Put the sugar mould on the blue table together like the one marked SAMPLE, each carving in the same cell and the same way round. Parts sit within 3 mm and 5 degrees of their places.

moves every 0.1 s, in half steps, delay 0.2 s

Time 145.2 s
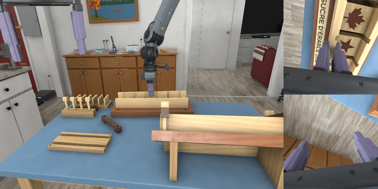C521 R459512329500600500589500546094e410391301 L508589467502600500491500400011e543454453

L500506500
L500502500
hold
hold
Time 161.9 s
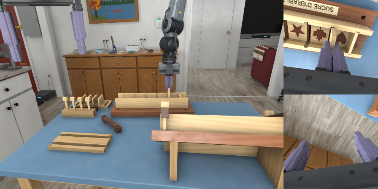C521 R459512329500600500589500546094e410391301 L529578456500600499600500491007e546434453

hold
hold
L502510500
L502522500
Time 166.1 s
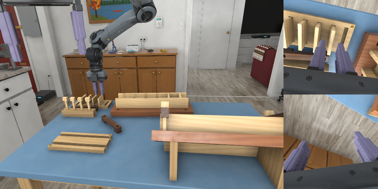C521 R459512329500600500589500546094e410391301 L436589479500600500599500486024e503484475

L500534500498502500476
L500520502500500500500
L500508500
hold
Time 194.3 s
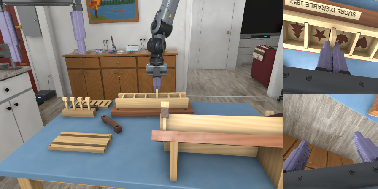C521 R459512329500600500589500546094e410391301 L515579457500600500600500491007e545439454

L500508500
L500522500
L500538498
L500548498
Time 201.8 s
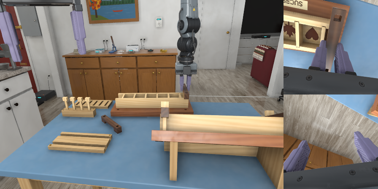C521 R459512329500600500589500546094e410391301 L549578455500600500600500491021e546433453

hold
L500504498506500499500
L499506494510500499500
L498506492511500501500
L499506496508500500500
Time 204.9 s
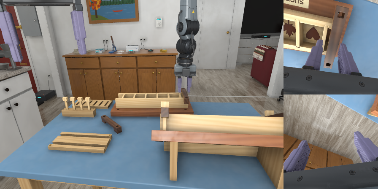C521 R459512329500600500589500546094e410391301 L546579453500600499600500494034e546434453

L377516457500470500500
L379516457500470500500
L382520458500470500500
L382524458500470500500
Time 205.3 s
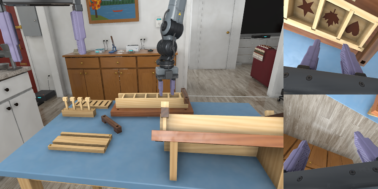C521 R459512329500600500589500546094e410391301 L522580444500600499599500515044e546438453

L382528458500472500500e482590494
L382530458502472500500
L383532456500470500500
L382530460500472500500
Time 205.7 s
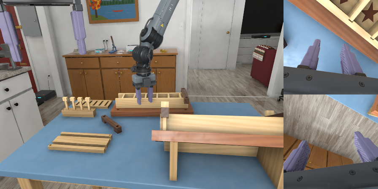C521 R459512329500600500589500546094e410391301 L496585435500600499593500537044e543456453

L392528464500474500500
L405524467500476500500
L432518476500482500500
L459512484500490500500e477536489
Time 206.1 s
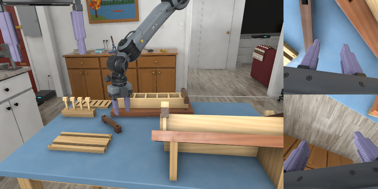C521 R459512329500600500589500546094e410391301 L471592425500600500583500556044e533478452

L484506494
hold
hold
L500500500
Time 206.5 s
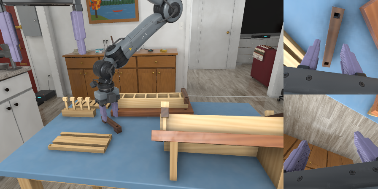C521 R459512329500600500589500546094e410391301 L460595421500600500577500563044e527487450

L500502498
L502512500
L504522499498502500500
L502526500
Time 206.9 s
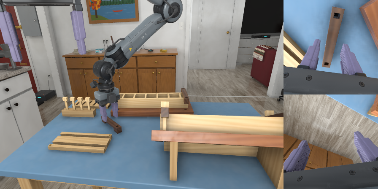C521 R459512329500600500589500546094e410391301 L460596421500600500577500563044e526487450

L500526500500500500460
L500516500500500500460
L500506500500500500460
L500502500
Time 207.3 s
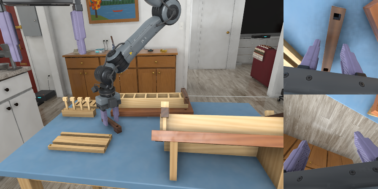C521 R459512329500600500589500546094e410391301 L461601421500600499578500563044e525489449

hold
L500500500500500500470
hold
hold
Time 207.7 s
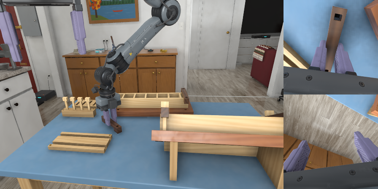C521 R459512329500600500589500546094e410391301 L461602421500600499578500563021e524490449

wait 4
L500484500
L500464502
L504438517500510500500
L508416537500522500500
L511410565500534500500
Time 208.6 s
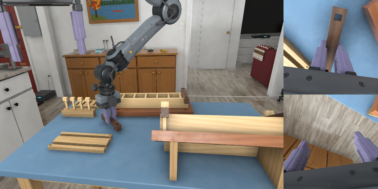C521 R459512329500600500589500546094e410391301 L461598421500600499578500563021e526488450

L514418585500544500500
L517440605500554498500e516456523
L520466617500562498500
L519488615501562498500
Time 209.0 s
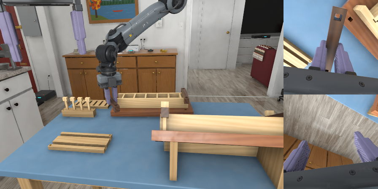C521 R459512329500600500589500546094e410391301 L462579434499600500591501542021e532476455

L516502603502556500500
L511518565502536500500
L505526528500514500500
L500520506
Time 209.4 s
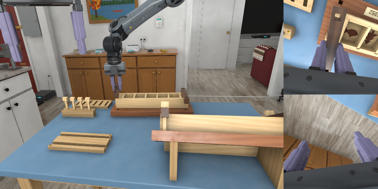C521 R459512329500600500589500547094e410391301 L466575458500600500600500498021e533470459

hold
L500500500502500500500
hold
hold
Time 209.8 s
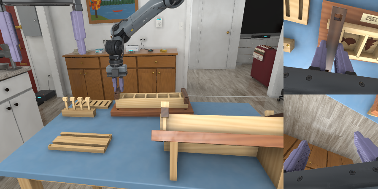C521 R459512329500600500589500546094e410391301 L466579462500600500600500492021e532471459

L500500500498500500500
L500504502492500502500
L499506504486502503500
L499508504484502502500
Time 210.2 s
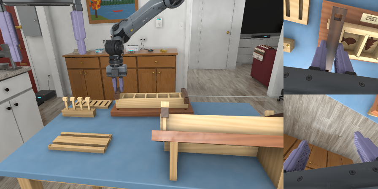C521 R459512329500600500589500546094e410391301 L466579462500600500600500491021e532471459

L500510500
L500510498
L500506494
L500502492
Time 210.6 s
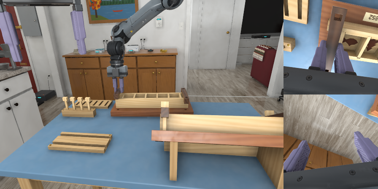C521 R459512329500600500589500547094e410391301 L466581463499600491600500490021e531473460

L499506494506500500500
L499508496510500499500
L501506498508500500500
hold
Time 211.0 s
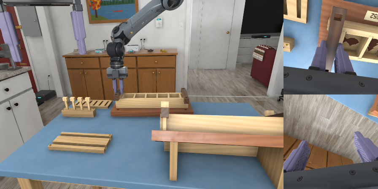C521 R459512329500600500589500546094e410391301 L466582461499600493600500490021e531473459

hold
hold
L500504500502500500500
L500508502504500499500
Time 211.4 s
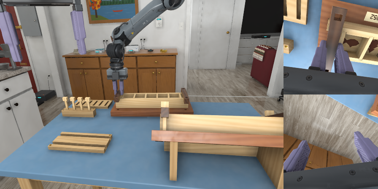C521 R459512329500600500589500546094e410391301 L466583461499600497600501491021e531473459

L500510502504500499500
L500510500502500500513
hold
L498502500
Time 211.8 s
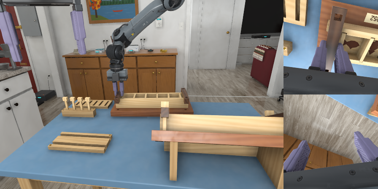C521 R459512329500600500589500546094e410391301 L466585461499600499600500491021e531474458

hold
hold
hold
L500486500
L498470500
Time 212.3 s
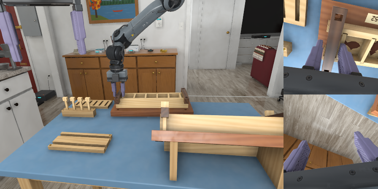C521 R459512329500600500589500546094e410391301 L466585461499600499600501491034e531474458

L490452501500508500497
L472444497500520500497
L440462493500540500500e469538506
L415488489500560498500e440574507
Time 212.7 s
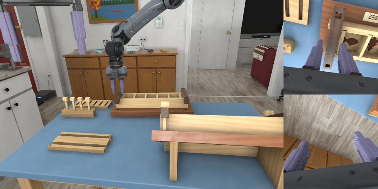C521 R459512329500600500589500546094e410391301 L465579461499600499599501488034e532472459

L402502488500568498500e417574523
L400502491500568498500e407558540
L402502490500568500500e399540549
L402502488500568500500e395528550
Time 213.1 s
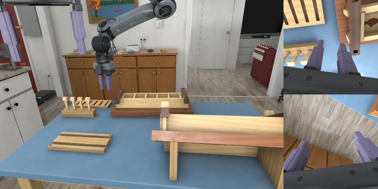C521 R459512329500600500589500546094e410391301 L449574459499600500587500450031e521483462

L404502490500568498500e390520545
L404502488500568498500e387512542
L404502488500568500500e388502537
L406502489500566500500e391496532
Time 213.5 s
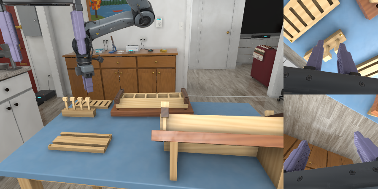C521 R459512329500600500589500546094e410391301 L427575456500600500551500414031e498490472

L417502490500560500500e401490523
L430502491500550500500e417488515
L453506494498536500500e442490509
L472510497498522500500e468496502
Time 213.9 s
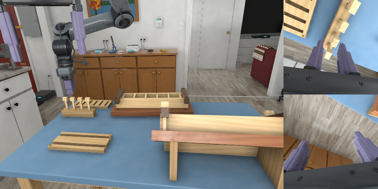C521 R459512329500600500589500546094e410391301 L407575453500600500504500400031e474489478

L487508499500510500500
hold
hold
hold
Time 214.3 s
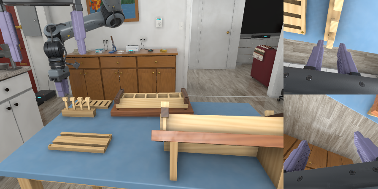C521 R459512329500600500589500546094e410391301 L400577452500600500485500401031e465488479

L500514502
L499526504
L500530502
L500528500500500502469
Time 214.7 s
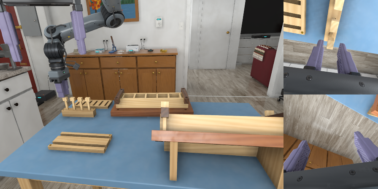C521 R459512329500600500589500546094e410391301 L400579453500600500485500401031e465488479

L500518498
L500508500
hold
hold
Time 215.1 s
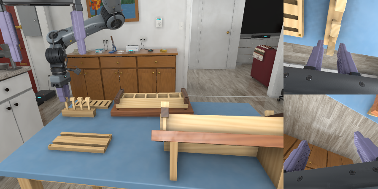C521 R459512329500600500589500546094e410391301 L399584453500600500485500401027e465490477

hold
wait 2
L500484500
L500464500
L500436502
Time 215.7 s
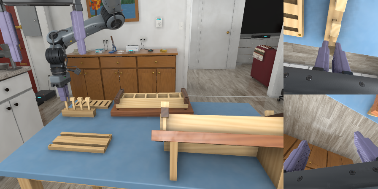C521 R459512329500600500589500546094e410391301 L399584453499600500485500401013e465490477

L502410501e491462529
L512388505e489438544
L530388511e498410558
L570426523500498498500e549422545
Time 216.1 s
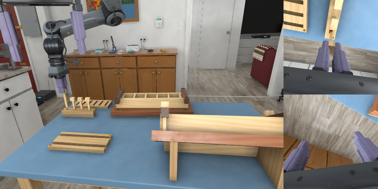C521 R459512329500600500589500546094e410391301 L400570453499600500485500401013e465485481

L606470535
L623494536498498499500
L623500538500496500500
L623502538500496500500
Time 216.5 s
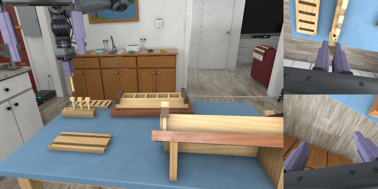C521 R459512329500600500589500546094e410391301 L414554458499600501486501401013e476470491

L622502539e639460456
L622502539500498500500e636466436
L622502539500496500500e625464424
L612506535e601460428
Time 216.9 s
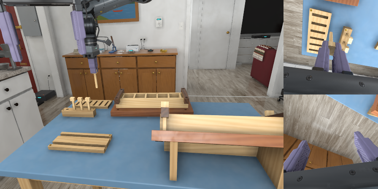C521 R459512329500600500589500546094e410391301 L440554467499600500489500401013e508462485

L595512531500498500500e572458444
L557520520e537478468
L523526509
L504520501
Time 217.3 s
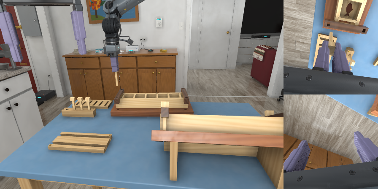C521 R459512329500600500589500546094e410391301 L465556475500600500491500400013e531453471

hold
hold
hold
hold
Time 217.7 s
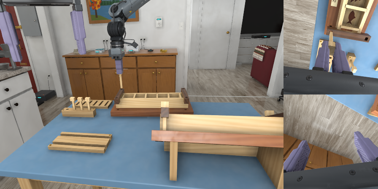C521 R459512329500600500589500546094e410391301 L468559477500600500491500400013e532453469

hold
L498502500
L498508500
L498510500502498500500
L500510500
L500512500
L500512502
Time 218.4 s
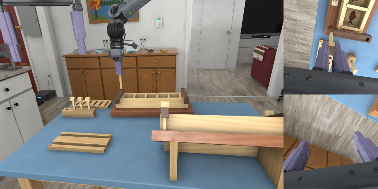C521 R459512329500600500589500546094e410391301 L467561477500600501492501400013e532454470

hold
hold
hold
L500512500
L500528500
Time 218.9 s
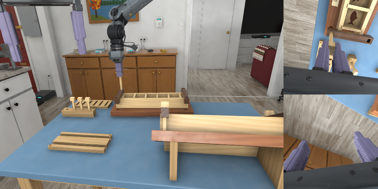C521 R459512329500600500589500546094e410391301 L467563477500600501492501400013e531455470

L498548499
L498560500
L500552500
L500534500
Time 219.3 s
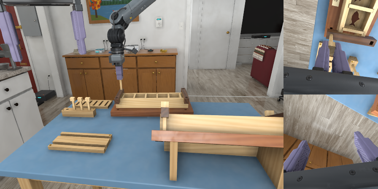C521 R459512329500600500589500546094e410391301 L467569477500600501492501400013e529458470

L500522500
L500516500
L500518500
L500520500
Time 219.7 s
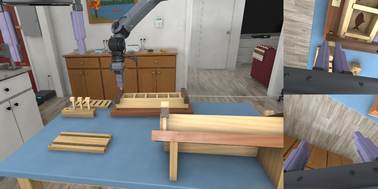C521 R459512329500600500589500546094e410391301 L467578477500600501492501400013e527462471

L500512500
hold
hold
L500500500500500500513
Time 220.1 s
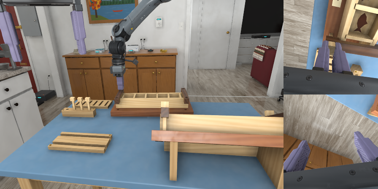C521 R459512329500600500589500546094e410391301 L467581477500600501492501400013e526464471

hold
hold
hold
hold
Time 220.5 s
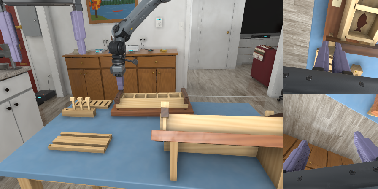C521 R459512329500600500589500546094e410391301 L467581477500600501492501400018e526464471

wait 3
L500486500
L495470497500500500506
L477458491
L452454481498502500500
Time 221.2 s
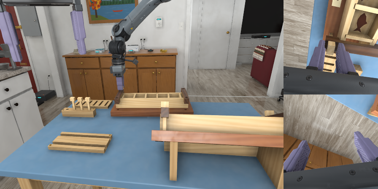C521 R459512329500600500589500546094e410391301 L467580477500600501492501400026e526463471

L419474467498504499500
L393500455500504498500
L379510448
L382510450500504500500
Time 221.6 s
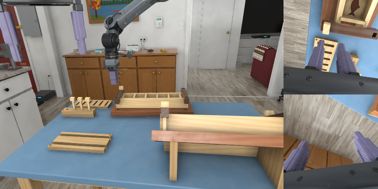C521 R459512329500600500589500546094e410391301 L457572472500600500490500400032e522465474

L382510450
L384510451500504498500e380562508
L393510455
L407510460498502500500
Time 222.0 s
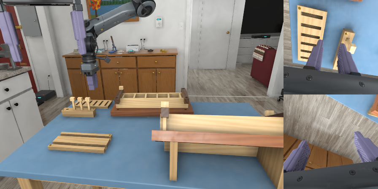C521 R459512329500600500589500546094e410391301 L431574461500600500488500401032e498480480

L435510473
L463508485500502500500
L484504494
L495502497
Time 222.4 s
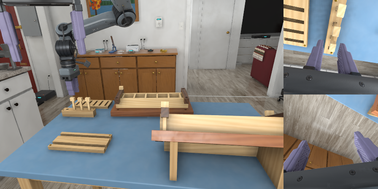C521 R459512329500600500589500546094e410391301 L411576452500600499486499401032e477488479

hold
hold
L500512502
L500526502500500502500
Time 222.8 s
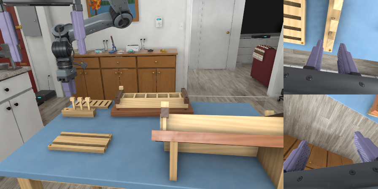C521 R459512329500600500589500546094e410391301 L409577451500600500485500401032e475489478

L500530500
L500528500500500500468
L498518500
L500508500
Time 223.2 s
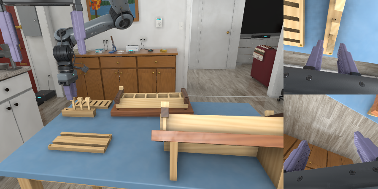C521 R459512329500600500589500546094e410391301 L409582451500600500485500401032e476490477

hold
hold
hold
hold
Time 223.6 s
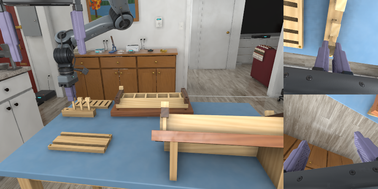C521 R459512329500600500589500546094e410391301 L409584451500600500485500401013e475491477

hold
L500486500
L500468500
L498442500e495478520
L500418500500500500500e482448544
L508396500e475416562
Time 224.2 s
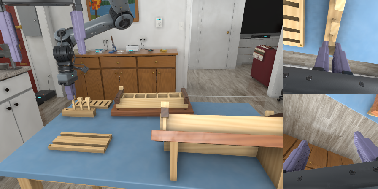C521 R459512329500600500589500546094e410391301 L409581451500600500485500401013e476490477

L524388498e483402562
L563416494e526420543
L601454491e577450517
L620480486500498498500e614476493
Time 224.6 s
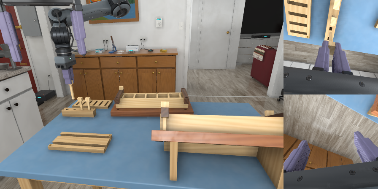C521 R459512329500600500589500547094e410391301 L411559451499600500485500401013e472474489

L625494487e635488469
L628502486500498498500
L630502485
L628500486e662450415
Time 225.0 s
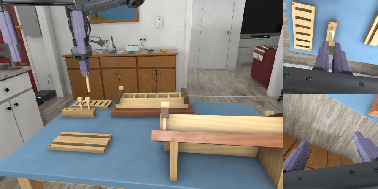C521 R459512329500600500589500546094e410391301 L436553449500600500486500401013e495467488

L627500486498498500500e658430393
L629502487
L629502489500498500500
L629500487
